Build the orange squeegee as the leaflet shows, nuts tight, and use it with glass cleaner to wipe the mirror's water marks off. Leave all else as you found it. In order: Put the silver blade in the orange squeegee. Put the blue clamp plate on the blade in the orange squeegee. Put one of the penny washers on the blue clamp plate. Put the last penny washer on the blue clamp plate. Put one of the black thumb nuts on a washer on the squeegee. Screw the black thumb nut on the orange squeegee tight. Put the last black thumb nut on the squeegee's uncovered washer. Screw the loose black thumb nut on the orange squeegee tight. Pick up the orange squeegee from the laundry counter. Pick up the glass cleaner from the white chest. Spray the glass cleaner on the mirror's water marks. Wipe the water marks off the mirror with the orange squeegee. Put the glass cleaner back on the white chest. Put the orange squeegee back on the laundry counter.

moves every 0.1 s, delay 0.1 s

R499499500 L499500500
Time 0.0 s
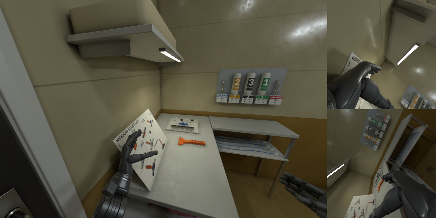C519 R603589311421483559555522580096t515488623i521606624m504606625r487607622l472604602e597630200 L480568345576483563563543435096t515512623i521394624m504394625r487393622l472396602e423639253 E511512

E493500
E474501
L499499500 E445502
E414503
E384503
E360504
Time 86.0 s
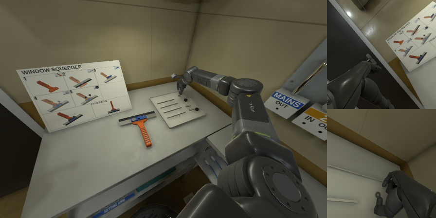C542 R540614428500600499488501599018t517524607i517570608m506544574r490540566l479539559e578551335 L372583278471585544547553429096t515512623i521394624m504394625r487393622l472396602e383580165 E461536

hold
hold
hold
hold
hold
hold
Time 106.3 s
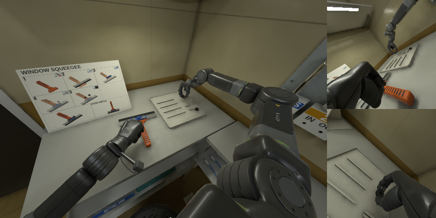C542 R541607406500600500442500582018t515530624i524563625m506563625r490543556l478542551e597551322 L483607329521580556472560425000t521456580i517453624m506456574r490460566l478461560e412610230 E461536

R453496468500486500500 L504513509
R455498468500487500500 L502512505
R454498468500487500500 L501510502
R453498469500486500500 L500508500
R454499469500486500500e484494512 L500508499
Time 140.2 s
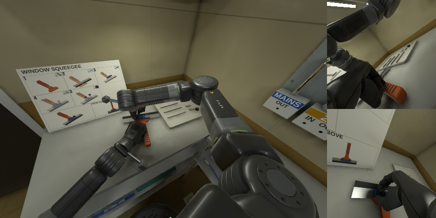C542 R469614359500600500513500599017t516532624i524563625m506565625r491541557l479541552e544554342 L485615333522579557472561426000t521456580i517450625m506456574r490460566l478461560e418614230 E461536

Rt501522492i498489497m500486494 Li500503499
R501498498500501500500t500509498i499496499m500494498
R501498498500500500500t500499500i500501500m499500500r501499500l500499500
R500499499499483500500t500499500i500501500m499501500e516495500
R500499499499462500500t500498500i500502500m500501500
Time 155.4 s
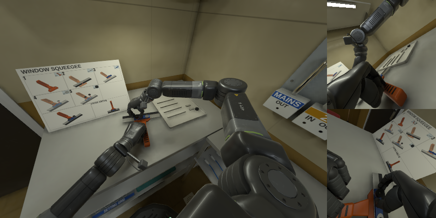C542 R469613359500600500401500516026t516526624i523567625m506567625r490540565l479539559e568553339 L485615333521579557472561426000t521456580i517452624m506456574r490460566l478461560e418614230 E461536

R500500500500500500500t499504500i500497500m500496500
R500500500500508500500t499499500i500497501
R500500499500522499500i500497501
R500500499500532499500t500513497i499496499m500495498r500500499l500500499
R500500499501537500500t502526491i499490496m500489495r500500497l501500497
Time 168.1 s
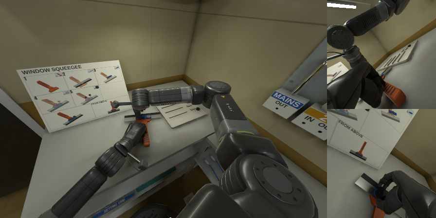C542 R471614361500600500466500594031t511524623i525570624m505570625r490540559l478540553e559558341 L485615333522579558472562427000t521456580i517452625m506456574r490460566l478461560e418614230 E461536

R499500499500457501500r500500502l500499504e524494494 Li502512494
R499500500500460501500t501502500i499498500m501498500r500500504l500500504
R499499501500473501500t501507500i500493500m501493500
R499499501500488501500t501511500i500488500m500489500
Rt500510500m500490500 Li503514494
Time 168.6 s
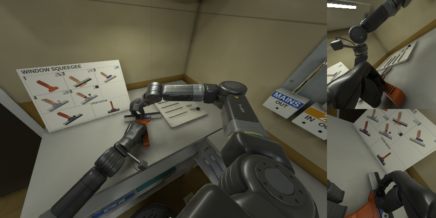C542 R471614361500600500414500552027t515525624i524568625m506567625r490540565l479539559e570556338 L485615333522578558472562427000t521456580i517450625m506456574r490460566l478461560e418614230 E461536

R500500499500501500500t500497500i500497500m500501500
Rt502516495i498493497m500493496r500500499l500500499
R500501499499499499500t504533485i497485493m499484491r500500497l500500497 Li502515494
R500500500500499499500t506544476i496478489m499478488l501500497
R500499500500504500500t505536483i497481492m499481491r500500497
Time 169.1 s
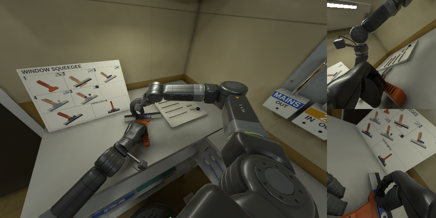C542 R472614360500600500413500550018t514530624i524562625m506564625r490540565l479539559e570556338 L485615333522578558472562427000t521456580i518450625m506456574r490460566l478461560e418614230 E461536

R499499499500519500500r500500497l501501498 Li503515494
R499499498500534500500t506539480i495480492m494478490l500500498 Li503516493
R499499499500542500500t508541478i494479491m496477488r500500497l500500498 Li503515494
R500499501500545500500t512541478i495481491m497475487r500500497l500500498
R500499501500545500500i496483492l500501498e466501507
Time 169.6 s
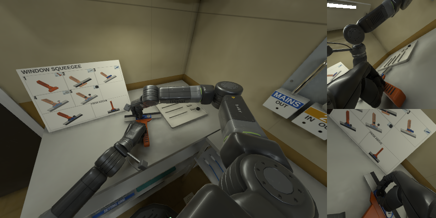C542 R471614360500600500445500584015t509532623i523558624m510565625r490540560l479540555e563558340 L485615333522578558472562427000t521456580i517452625m506456574r490460566l478461560e418614230 E461536

R500499501500542500500t516541478i497484493m495474486r500501497l500501498
R500498500501527499500t520540478i496487494m496472485l500501498 Li503515494
R500498500500511499500
Rt524539478r499501499l500501499
R501498499 Li503513495
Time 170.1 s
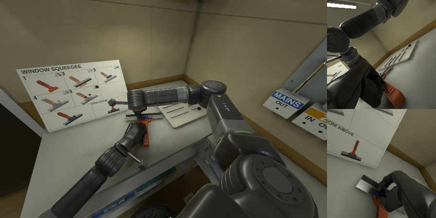C542 R471614361500600500490500599012t503533622i523555623m504566626r491541557l479541552e553558342 L485615333522579558472562427000t521456580i517453624m506456574r490460566l478461560e418614230 E461536

Rt525540477r499501499
Rt519532486i498490496m501478490
Rt507511497i499496498m501492497 Li503513494
Rt491499499i500500499m501500500r500499500
Rt486490502i501503501m500501500
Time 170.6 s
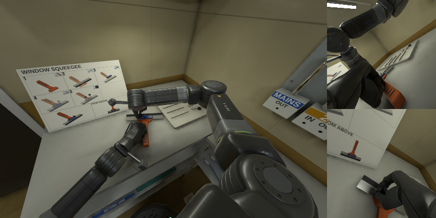C542 R471614361500600500490500599004t521541621i522554623m504566626r490542556l478542551e553558342 L485615333522578558472562427000t521456580i517453624m506456574r490460566l478461560e418614230 E461536

Rt487491501i501504501m500501500
Rt491496499i500504501m500501499
R500500500500500500500t496493499i500508501m500504499r500500502l500499501 Li503515494
Rt503490501i500515502m501509499r500500504l500498504
Rt507491502i501517501m502507499r500501505l500499504
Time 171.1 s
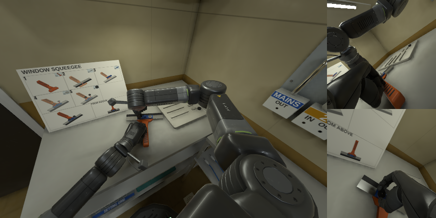C542 R472614361500600500490500600025t505527622i523562624m504572626r490541557l478541552e553558342 L485615333522578558472562427000t521456580i517452624m506456574r490460566l478461560e418614230 E461536

Rt508495502i501509501m502502500r500499506 Li503513495
R499498499i501502500m501497500l501498503
R499489499t503500500m501496500r500499503l501498503
R499479500i500499500r500500502l501499503
R499473500t502500500r500500502 L497513499
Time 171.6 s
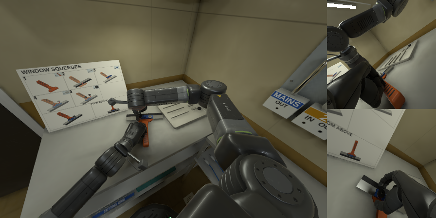C542 R472613360500600500490500600039t513520624i524573625m506574625r490540564l478539557e553557342 L485615333522579558472562427000t521456580i517453624m506456574r490460566l478461560e418614230 E461536

R499473499 L496512499
R499482499l500500501 L496510500
L497509500
hold
L497509499
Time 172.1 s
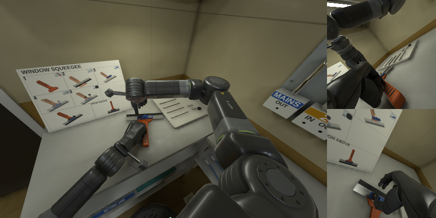C542 R472603360500600500490500600038t515520624i524573625m507573625r490540566l479539559e553554342 L485615333522579557472561426000t521456580i517453624m506456574r490460566l478461560e418614231 E461536

Li502512495
hold
hold
Li499511495
hold
R500500499 Li496510495
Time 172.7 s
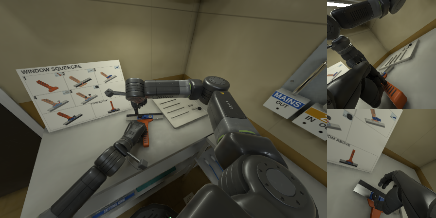C542 R472603360500600500490500600038t515520624i524573625m507573625r490540566l478539559e554554342 L485615333521579558473561426000t521456580i524454624m506456574r490460566l478461560e418614230 E461536

Li495510495
Li495509496
Li495508496
Li500509496
R500504500t500502500i500499500m500499500 Li500506497
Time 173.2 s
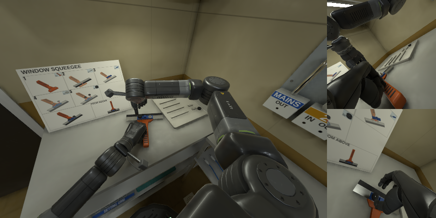C542 R471603360500600500490500600038t515520624i524573625m507573625r490540566l479539559e553554342 L485615333522579557472561426000t521456580i518455623m506456574r490460566l478461560e418614231 E461536

R502512501t501511498i499495499m500494498r500501498l500501499 Li500506497
R505519501t500502500i500499500m500498500r500501500l501500500e505505499 Li500505497
R505520500t501511498i499494499m500494499r500500498l501500499 Li499505498
R503516500t499496501i500501501m500502501r500500501l500500501 Li499504498
R501514500t499496501
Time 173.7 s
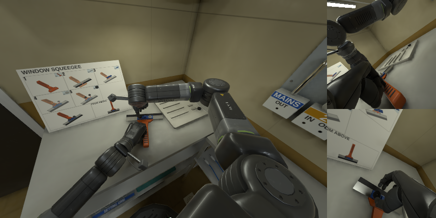C542 R473610361500600500490500600028t516527623i523570625m507570625r490541565l479539559e554556341 L485615333522579557472561426000t521456580i518455624m506456574r490460566l478461560e418614231 E461536

R500510500t499499502i501498501m500497501l500500501
R500504500500499500500t500503501i500495500m500492501
Rt500505500i500494500m500495500 Li499504498
R500499500500502500500t500506500i500494500m500494500
Rt500509498i500496499m499495498 Li498503498
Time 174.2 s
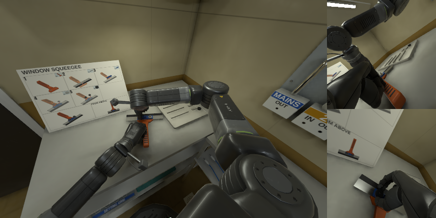C542 R474614361500600500489500599023t515527625i523565626m507565626r490541566l479539560e555558341 L485615333522579557472561426000t521456580i517454624m506456574r490460566l478461560e418614231 E461536

Rt502526490i498488495m499486494r500500498l500500498 Li498502498
R496500498500497499500t505540480i497481492m499480489r500500497l501500497
R492499495501492500500t504537482i497483493m499481490 Li498501499
R488499493501489500500t504537482i497482493m499479490r500500497l501501497
R488499492500489500500m498478489r500500497 Li497500499
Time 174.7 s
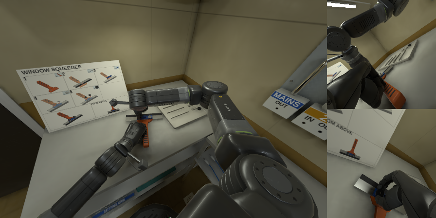C542 R472614360500600500487500599017t516532624i524562625m507564625r490540563l479539557e554558341 L485615333522579557472561426000t521456580i517454624m506456574r490460566l478461560e418614230 E461536

R488499491499489500500t504535483l500500498
R488499490499489500500t503532485i498484494m499480490r500500497l500500498 Li497499500
R487499489500489500500t503529487i498486495m503480491l500500498
R487499489500489500500t503528488i498486495m504481491r500501497l500501498 Li496498500
R490499491499491500500t501515495i499493498m501489496r500500499l500500499e498495501 Li496498500
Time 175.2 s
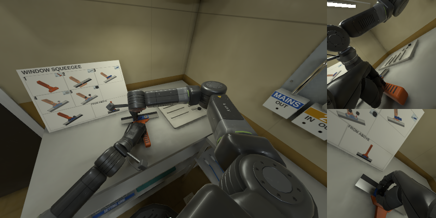C542 R466614357500600501466499594015t515533624i523561625m503565626r490540559l479540553e553559342 L485615333521579557472561426000t521456580i517453624m506456574r490460566l478461560e418614230 E461536

R495499494499494500500t500501500i500501500m498499500r500500501l500500501e500496500 Li496497500
Rt501500500m497500500 Li495497500
R499499498500501500500t501499500i500502500m498500500 Li495496500
Rt501499500i500502500m499500499r500500501
Rt500497500i500502500m499501499 Li495495500
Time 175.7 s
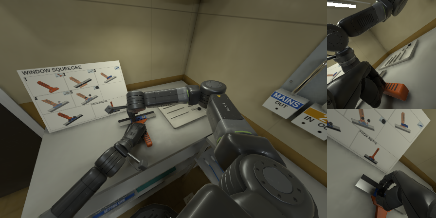C542 R464614355500600500460500592019t515531624i523564625m501567627r490540560l478540554e553558342 L485615333521579557472561426000t521456580i517452624m506456574r490460566l478461560e418614230 E461536

R500494499t500490500i500509500m501507499r500500502l500500502
R500485499i500507500m503508499l500500503 Li495495500
R500476500m505507499r500500502
R500474500i500502500m504501499r500500502 Li495495500
R500480500m502498500r500500502l500500502
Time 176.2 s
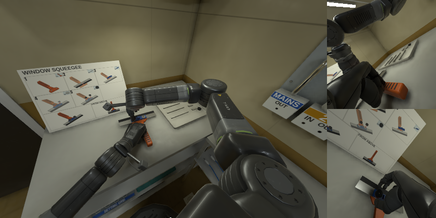C542 R464609355500600500460500592037t515522624i524572625m504575625r490540562l478540557e553556342 L485616333521579557472561426000t521456580i517450625m506456574r490460566l478461560e418614230 E461536

R500489500r500500502
Rr500500502
Rm501499500r500500502
Rl501499501
hold
hold
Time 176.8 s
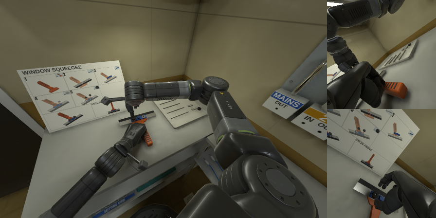C542 R464604355500600500461500592037t515521624i524573625m507573625r490540566l479539559e553554342 L485616333521579557472561426000t521456580i517449625m506456574r490460566l478461560e418614230 E461536

Rt500496501i500505501m499496498 Li495498500
Rt500486502i498516502m498483488
Rt500475501i496526501m499472467 Li496499499
Rt500472498i495526498m500477458
Rt500480497i494517496m501489465
Ri495507497m501498481 Li497502498
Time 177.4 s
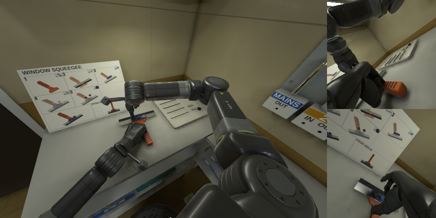C542 R464604355500600500461500592059t515498625i520599626m505546594r490540566l479539559e553554342 L485616333521579557472561426000t521456580i516447626m506456574r490460566l478461560e418614230 E461536

hold
Li497502498
hold
Li497503498
hold
Li498503498
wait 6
R513500504t500506501i500499500 Li498503498
